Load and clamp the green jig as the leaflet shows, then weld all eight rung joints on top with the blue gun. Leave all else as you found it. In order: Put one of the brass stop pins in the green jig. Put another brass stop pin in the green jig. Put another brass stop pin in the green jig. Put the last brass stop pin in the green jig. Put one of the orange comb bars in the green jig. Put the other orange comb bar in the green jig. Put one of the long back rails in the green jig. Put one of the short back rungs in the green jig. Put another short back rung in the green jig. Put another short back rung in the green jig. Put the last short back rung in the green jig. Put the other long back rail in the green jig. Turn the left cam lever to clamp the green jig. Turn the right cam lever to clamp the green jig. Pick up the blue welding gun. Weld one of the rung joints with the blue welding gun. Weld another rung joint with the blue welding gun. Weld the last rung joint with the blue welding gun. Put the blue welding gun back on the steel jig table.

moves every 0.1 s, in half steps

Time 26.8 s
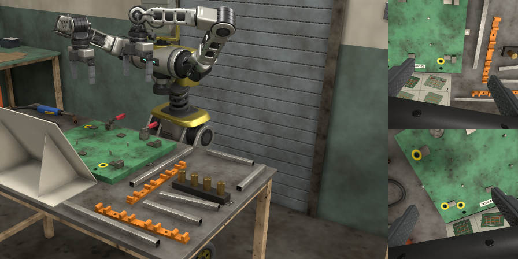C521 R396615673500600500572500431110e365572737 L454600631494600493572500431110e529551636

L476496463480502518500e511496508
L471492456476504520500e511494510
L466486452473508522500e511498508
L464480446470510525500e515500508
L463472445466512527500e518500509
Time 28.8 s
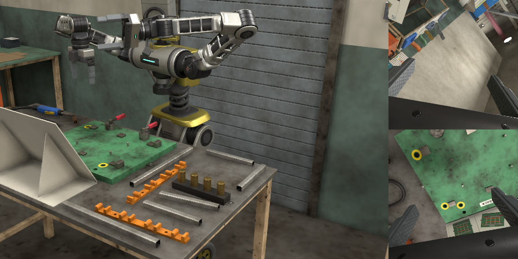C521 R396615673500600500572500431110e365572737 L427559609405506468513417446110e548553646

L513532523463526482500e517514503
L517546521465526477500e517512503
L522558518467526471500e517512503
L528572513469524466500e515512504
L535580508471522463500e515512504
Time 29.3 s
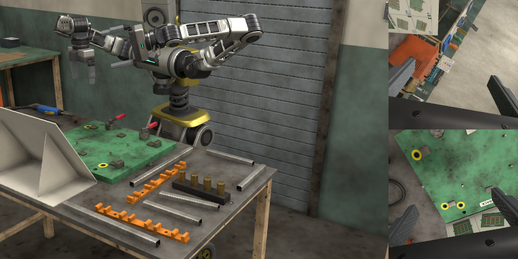C521 R396615673500600500572500431110e365572737 L433574614404524488480405475110e553557646

L540586501473518462500e515512504
L548592493474514459500e512512503
L553594486475512456500e512510503
L561590480476510454500e511510504
L567588473479506455500e511510504
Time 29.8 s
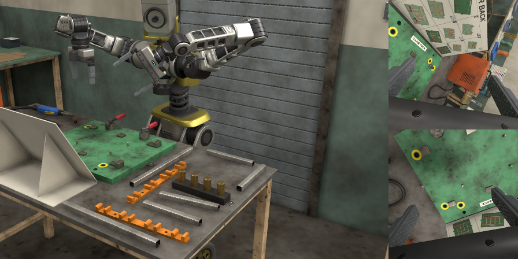C521 R396615673500600500572500431110e365572737 L448599611419558489442419501110e557561647

L571582469480502454500e510510502
L576576464480500454500e510508502
L577568462480498457500e510508502
L578560459480496458500e507508501
L578550459483494459500e507508501
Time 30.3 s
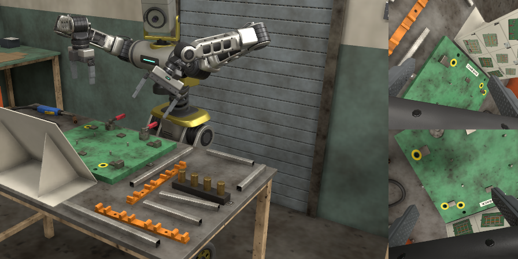C521 R396615673500600500572500431110e365572737 L467617601446581477416447512110e560564648

L576542460485494463500e505508502
L572534461484492466500e505508502
L567528464483492468500e505506502
L562520467485492472500e504506500
L557514471485492474500e504506500
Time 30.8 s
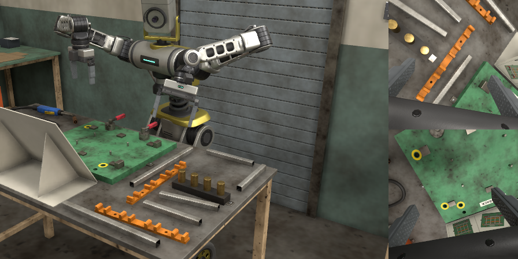C521 R396615673500600500572500431110e365572737 L488626590477589461403480511110e562567648

L552512473487492477500e504506500
L544508477489494481500e502504499
L539504479490494483500e502504499
L532502483493494486500e502504499
L524502489495496489500e500502500
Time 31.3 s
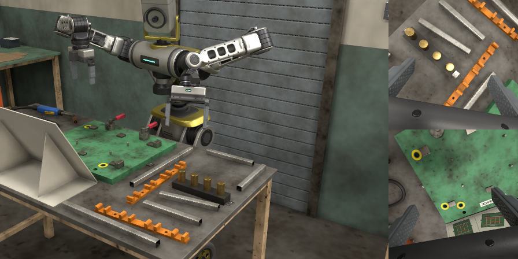C521 R396615673500600500572500431110e365572737 L498628585493588452400496506110e563568648

L516500492494498492500e500502500
L511500495496498495500
hold
hold
hold
R500500500500546500500 L495524498500508500460
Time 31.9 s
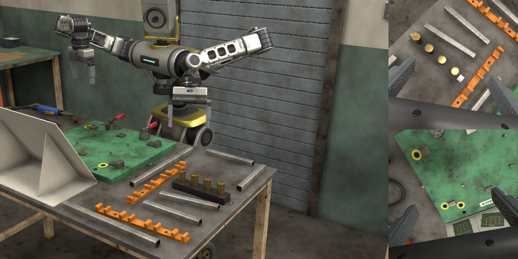C521 R396615673500600500572500431110e365572737 L501628584497586450400500505110e563569648

R500500500500592500500 L489552494500518500460
R500500500500606500500e510476506 L484576490500526500460
R498500501499600498500 L481586489500532500461
R487498510497570488500 L482584491500530500500
R472496520492536477500 L485570492500526500500
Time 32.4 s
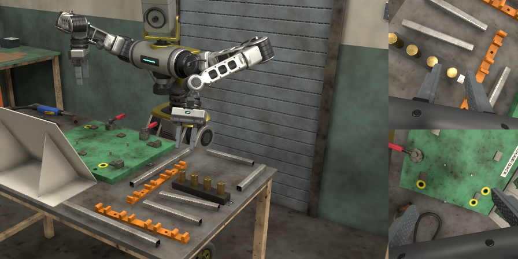C521 R395615674503600498498499400110e365568741 L497648581486587452404500529036e563577642

R465496525489520472500 L487550495500520500500
R463496524488518470500 L492534497500512500500
R463496524488518470500 L497518499500506500500
R463494524486518471500
R464494526487518473500
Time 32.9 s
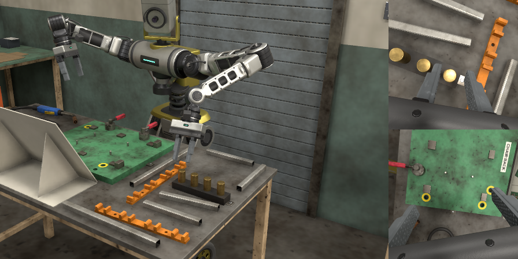C521 R385613681529594484477491403110e358578759 L495656580481587454408500539036e563581640

R463492524489518472500e491528562
R463492524488518470500e495528560
R463492524488518470500
R461492525488518470500
R460492523488518470500
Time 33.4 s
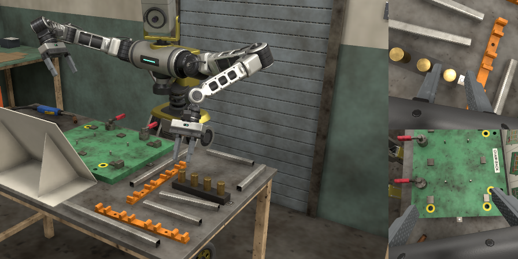C521 R374611688549580467458489410110e356586775 L495656581481587454408500539036e563581640

R460492523488520470500
R460490523487520473500
R458490524487518473500
R458492524488518470500
R458490524488518470500
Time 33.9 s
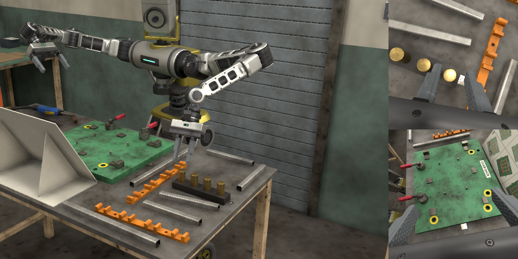C521 R363609694561560448440493421110e358594786 L495656580481587454408500539036e563581640

R460490523487518473500
R466492521489516476500
R472494515493512481500
R484496508497506488500
hold
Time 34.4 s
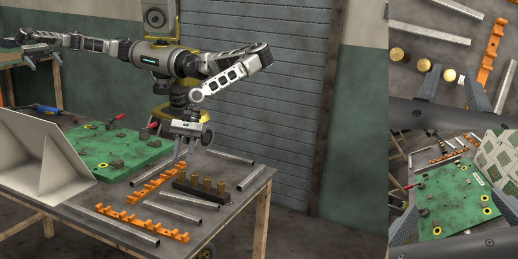C521 R355607699564543436430500429110e360598792 L495656581481587454408500539036e563581640

hold
hold
L499522498
L500544496
L501554497
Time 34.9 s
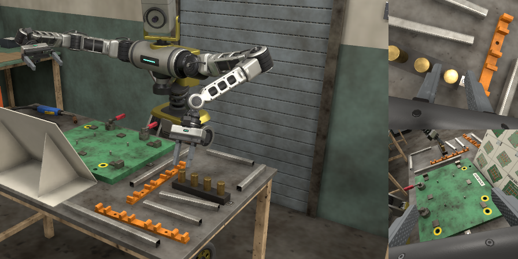C521 R355607699564542436429500429110e360598792 L495662580481587454408500539036e563584638

L499552498
L500544500
L500534500
L500518500
hold
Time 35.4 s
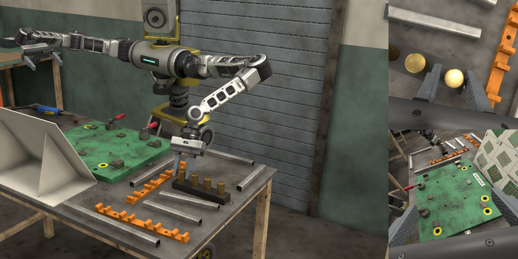C521 R355607699564542436430500429110e360598792 L495671580481587454408500539036e562590635

hold
L500500500500500500464
hold
hold
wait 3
L500474500
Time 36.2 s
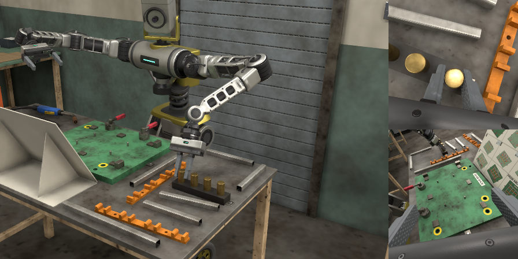C521 R355607699564542436430500429110e360598792 L495671580481587454408500539025e562590635

L498448501
L483428506500502500500
L463426515500504500500
L437450525500504500500
L415480536500506500500
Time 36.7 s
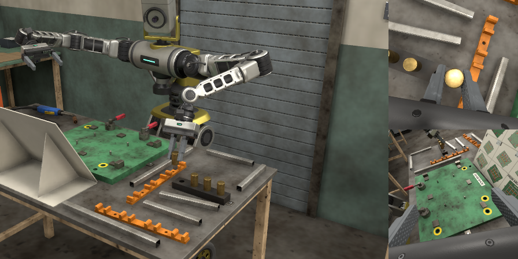C521 R355607699564542436430500429110e360598792 L487656583480587455409500541025e562589636

L409498536500506500500
L409500536499506503500e439660460
L407500537499506503500e417632464
L405500538500506500500e404596466
L403500539500506500500
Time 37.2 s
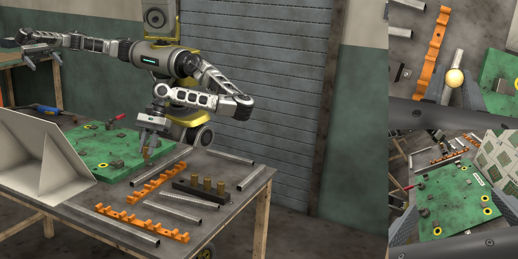C521 R355607699564542436430500429110e360598792 L462655593477587456411500546025e544625625

L404500541500508500500
L406500540500508500500
L408500539498506501500
L408502539499506503500e408508488
L410504538501506502500e418488486
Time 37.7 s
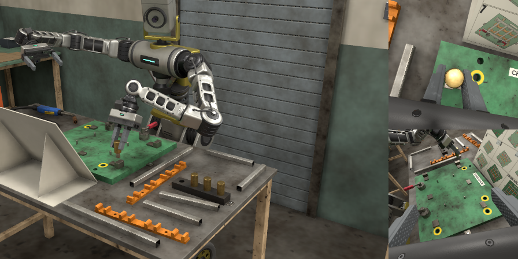C521 R355607699564542436429500429110e360598792 L435656604474586457414500552025e516636620

L427516532500506500500e436488490
L447528523500504500500e458502500
L470532512501504502500
L489528505501502502500
L499518503
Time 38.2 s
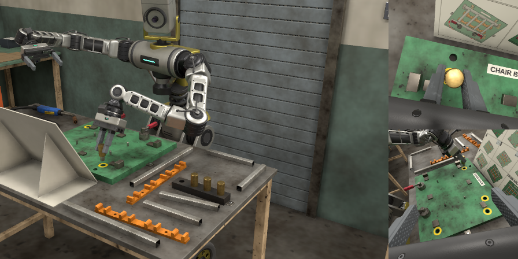C521 R355607699564542436430500429110e360598792 L423662609473587458416500555025e506636620

hold
hold
hold
L502510499
L502520499499500498500
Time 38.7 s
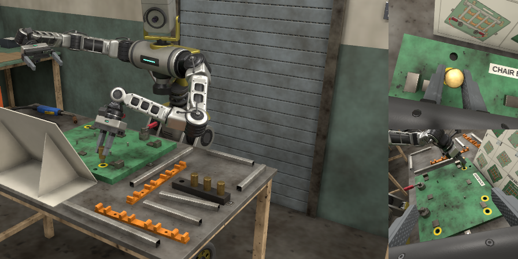C521 R355607699564542436430500429110e360598792 L423664609472587458416499555025e506637620

L502522499
L500518500
L500516500
L500518500
L500516500
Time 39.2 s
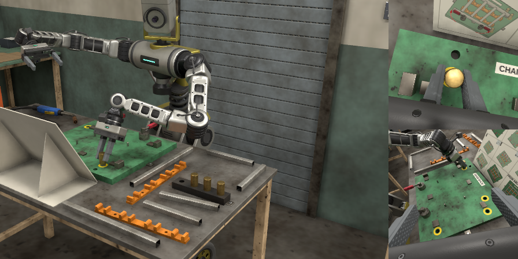C521 R355607699564542436430500429110e360598792 L423670609473587458416500555025e507639621

L501512502
L500506500
hold
hold
L502500499500500500511
hold
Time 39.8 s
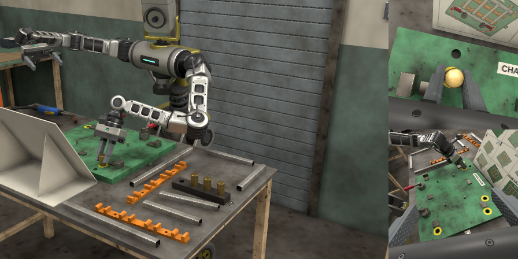C521 R355607699564542436430500429110e360598792 L423672609473587458416500554035e508639621

L501500502
hold
L500496500
L500476500
L500450500
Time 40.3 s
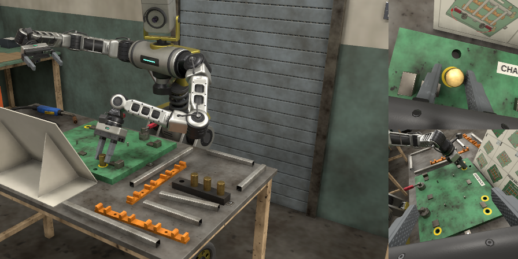C521 R355607699564542436430500429110e360598792 L423670609473587458416500555036e507639621

L505424497
L516414492e501454478
L543432480e537446476
L571462469e573458486
L586486462
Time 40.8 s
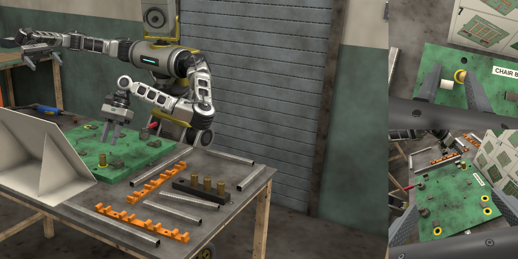C521 R355607699564542436430500429110e360598792 L432652605473586458416500554036e514628616

L591500459
L591506459
L592508461
L594506460
L593506458
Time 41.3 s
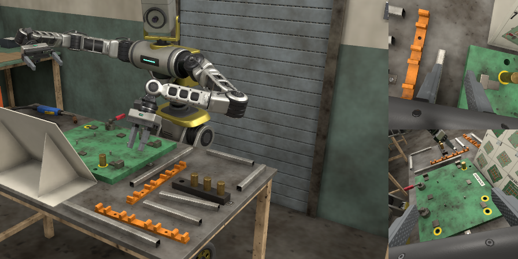C521 R355607699564542436430500429110e360598792 L458653594473587458416500555036e544618622

L591506459
L591506459
L593506458
L593506458
L592506461
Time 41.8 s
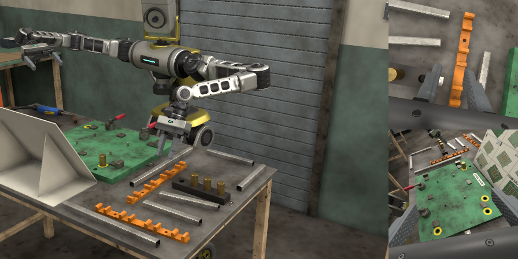C521 R355607699564542436430500429110e360598792 L483655583473587458416500555036e563596635

L590506462
L580504464
L567504468
L549504477
L533502486
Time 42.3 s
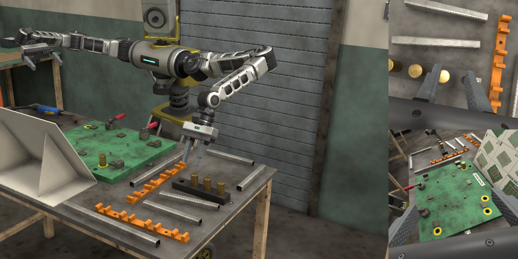C521 R355607699564542436430500429110e360598792 L503656574473587458416500555036e567584644

L517502494
hold
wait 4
L498500501
hold
hold
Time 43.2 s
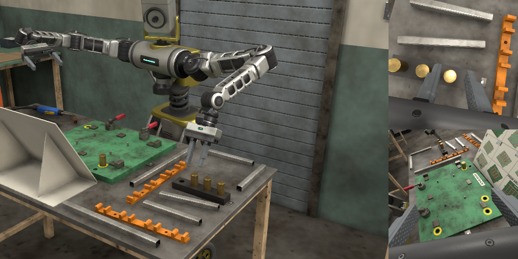C521 R355607699564542436430500429110e360598792 L505656573473587458416500554036e568583645

hold
L500522500
L500544500
L502554499
L502552499
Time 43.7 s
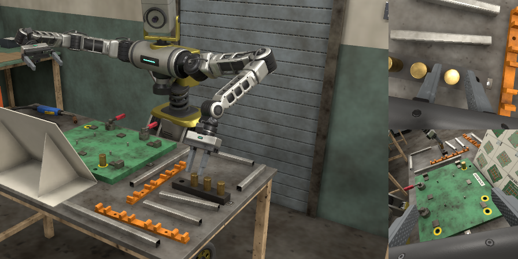C521 R355607699564542436430500429110e360598792 L505665573473587458416500555036e567586642

L500544500
L500534500
L500518500
hold
hold
L500500500501500502464
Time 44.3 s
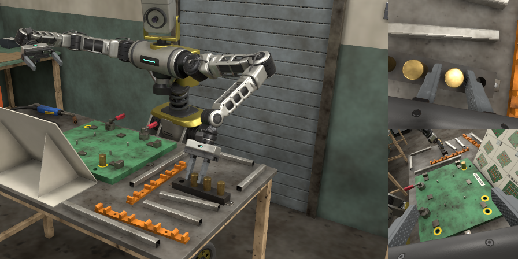C521 R355607699564542436430500429110e360598792 L505671573473587458416500554036e566589640

hold
hold
hold
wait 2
L500470500
L496442502
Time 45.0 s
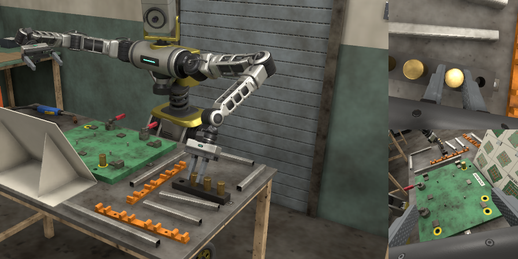C521 R355607699564542436430500429110e360598792 L505669573472587458416499554025e566588641

L477422507
L450424517500502500500
L426450526500506500500
L405480534500508500500
L397494535500506500500
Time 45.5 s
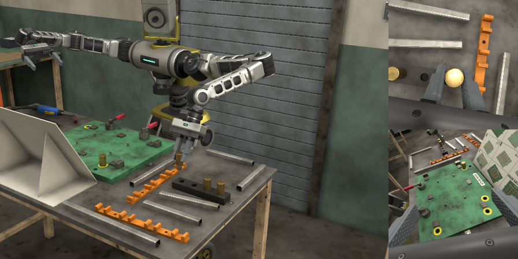C521 R355607699564542436430500429110e360598792 L490654579471587459418500557025e565590639

L395496536500506500500
L396496538500508500500
L396496538498508501500
L396494538498506501500e418586452
L397494540500506500500
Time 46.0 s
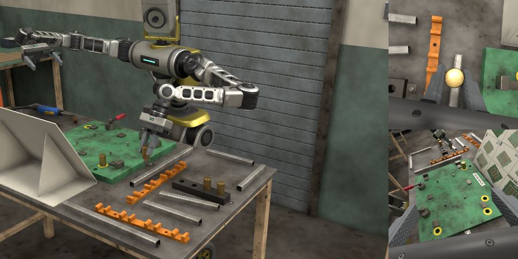C521 R355607699564542436430500429110e360598792 L464654588469587461422500562025e548615624

L398496541501508502500
L401498544501508502500
L402496546500508500500
L401494549500508500500
L403494552498508501500
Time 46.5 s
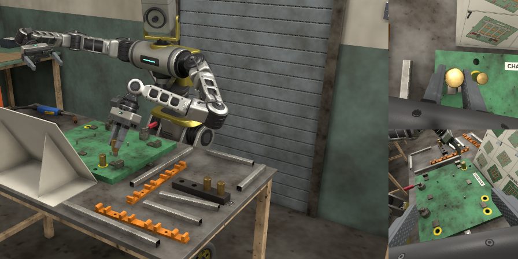C521 R355607699564542436429500429110e360598792 L433652601466587464427500568025e520629617

L404496554498506501500
L407496555501506502500
L407494557501508502500
L409494561500508500500
L410494562500508500500
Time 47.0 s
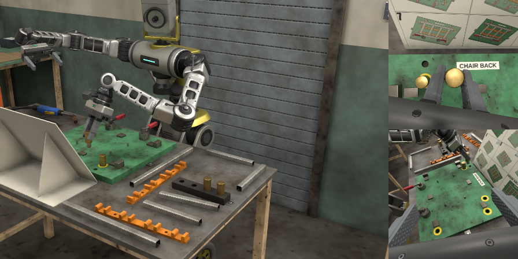C521 R355607699564542436430500429110e360598792 L408651617464587466431500573025e492631620

L411494564499508503500
L411494564499508503500
L413496565500506500500
L413496565500506500500
L413504563501508502500
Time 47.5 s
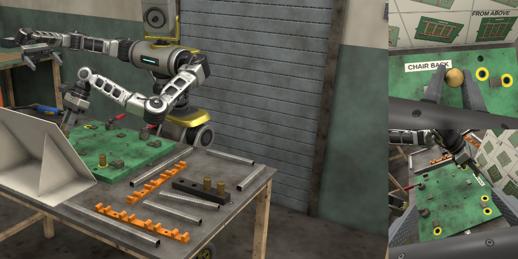C521 R355607699564542436430500429110e360598792 L383650634462587468436500577025e468628629

L418516561501508502500
L438536547
L461554530500504500500
L480554514
L494538505
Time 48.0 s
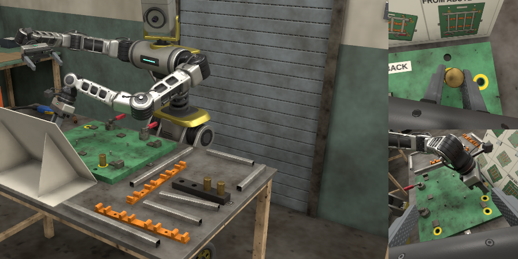C521 R355607699564542436430500429110e360598792 L368660645461587470440500580025e457629640

L501520502
hold
hold
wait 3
L501498497
hold
